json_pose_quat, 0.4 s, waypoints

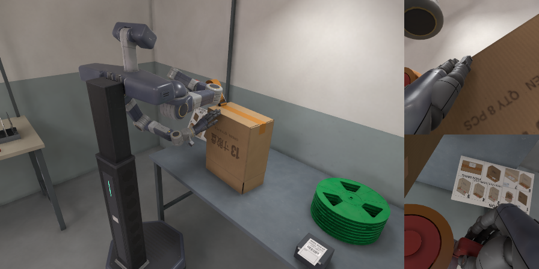R 592 -4 510, 89 -46 2, 12 20 -97, 17, tips 16 29 125, 21 60 125, 4 62 125, -13 63 121, -28 63 109. L 422 -216 347, 82 -44 -38, -32 19 -93, 30, tips 55 -104 74, 26 -143 97, 4 -153 102, -18 -146 97, -40 -123 85. Base. Camera -691 -934 996, 71 52 -46, 60 -80 2
{"right": {"position": [0.592, -0.004, 0.510], "rotation": [0.439, -0.289, 0.639, -0.562], "gripper": 0.017, "thumb": [0.016, 0.029, 0.125], "index": [0.021, 0.060, 0.125], "middle": [0.004, 0.062, 0.125], "ring": [-0.013, 0.063, 0.121], "little": [-0.028, 0.063, 0.109]}, "left": {"position": [0.422, -0.216, 0.347], "rotation": [0.292, -0.420, 0.715, -0.476], "gripper": 0.030, "thumb": [0.055, -0.104, 0.074], "index": [0.026, -0.143, 0.097], "middle": [0.004, -0.153, 0.102], "ring": [-0.018, -0.146, 0.097], "little": [-0.040, -0.123, 0.085]}, "base": [0.000, 0.000, 0.000]}

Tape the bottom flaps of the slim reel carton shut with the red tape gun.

{"right": {"position": [0.585, -0.032, 0.565], "rotation": [0.515, -0.180, 0.705, -0.454], "gripper": 0.002, "thumb": [0.026, 0.062, 0.111], "index": [0.020, 0.053, 0.123], "middle": [0.004, 0.056, 0.123], "ring": [-0.012, 0.057, 0.119], "little": [-0.028, 0.056, 0.108]}, "left": {"position": [0.424, -0.217, 0.340], "rotation": [0.283, -0.427, 0.717, -0.473], "ring": [-0.019, -0.130, 0.110], "little": [-0.040, -0.124, 0.084]}, "base": [-0.001, 0.000, 0.000]}
